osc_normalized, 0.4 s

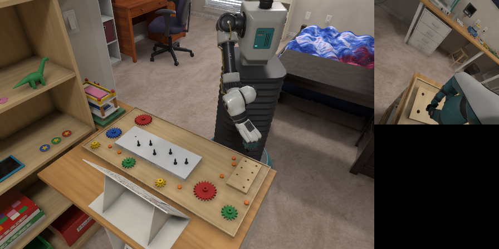R 562 -126 110, 0 0 -100, 72 70 0, 0, tips 15 35 124, 17 53 126, 6 44 66, -9 40 58, -21 40 53. Base. Camera 1316 -411 886, -76 2 -65, 2 100 1

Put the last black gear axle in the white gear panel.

[-0.009, 0.020, 0.014, -0.006, -0.003, 0.000, 1.00, 0.000, 0.000, 0.000, 0.000, 0.000, 0.000, 0.000, 0.007, -0.013, 0.002, 0.011, -0.004, 0.000, 0.004, -0.006, 0.066, -0.089, -0.069]
